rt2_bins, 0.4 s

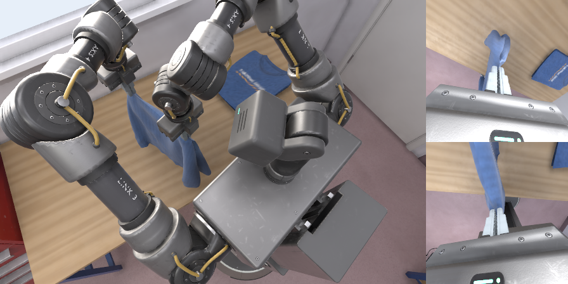R 301 57 419, 0 0 -100, 6 -100 0, 4. L 533 74 416, 0 1 -100, 7 -100 -1, 3. Base. Camera 32 203 1021, 30 -28 -91, -71 -71 -2

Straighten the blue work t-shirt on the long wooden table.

0 128 128 128 128 128 128 255 128 128 128 128 128 128 243 128 128 134
